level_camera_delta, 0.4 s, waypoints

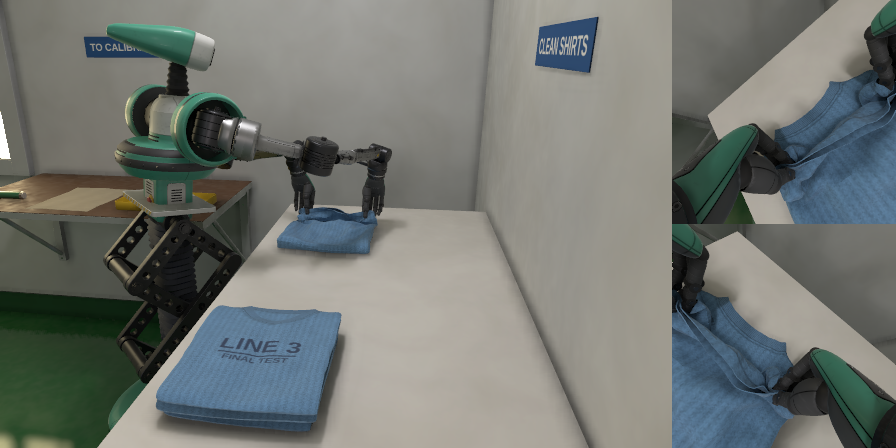R 104 542 1681, -14 89 -43, 1 43 90, 0, tips 16 39 126, 22 52 126, 4 50 126, -12 47 122, -28 49 109. L -100 542 1718, 0 90 -44, -27 -43 -86, 0, tips 17 -41 125, 21 -55 127, 6 -50 125, -12 -47 121, -28 -49 109. Base. Camera 589, 0 32 95, 100 0 0

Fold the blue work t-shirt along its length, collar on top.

R501501503500500500500t503540480i497478490m501488494r500501500l501500500 L501500503t503463480i498525489m499510494r500500500l500499500 B500500500
